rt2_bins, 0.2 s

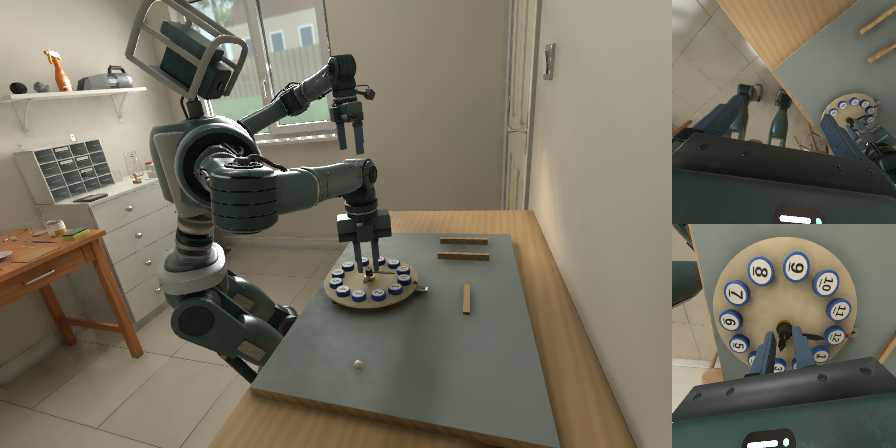R 302 -364 77, 0 0 -100, 94 -35 0, 24. L 410 -76 291, 0 0 -100, 0 -100 0, 110. Base. Camera 29 -1015 453, 29 89 -36, 93 -35 -13

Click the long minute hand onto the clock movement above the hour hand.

0 123 120 140 128 128 127 200 128 128 128 128 128 128 0 128 128 128
